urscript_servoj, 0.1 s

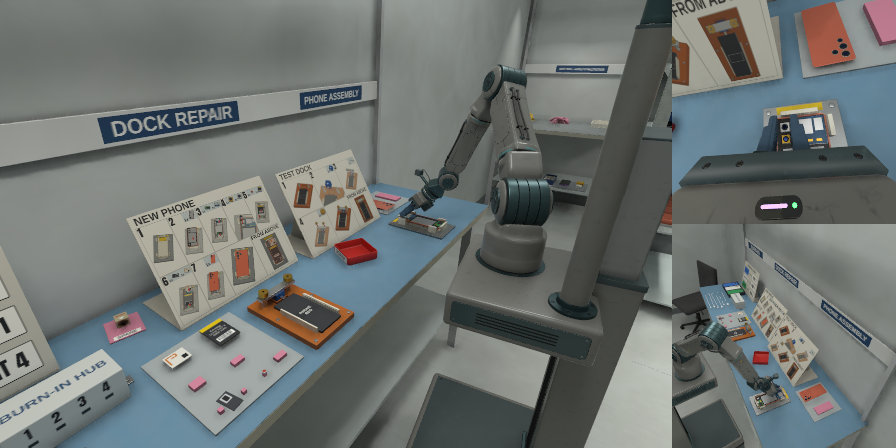R joints 71 45 20 120 -72 -23 -153, 459 -350 47, 68 -1 -73, -16 -98 -13, 17. Torso joints 534. Camera 46 947 614, 44 -80 -42, -88 -48 -1
servoj([1.2405, 0.7898, 0.3423, 2.0900, -1.2556, -0.4038, -2.6672])
rq_move(216)
set_torso([0.534])

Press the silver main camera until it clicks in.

servoj([1.1423, 0.7578, 0.2560, 2.1291, -1.0435, -0.4434, -2.8688])
rq_move(255)
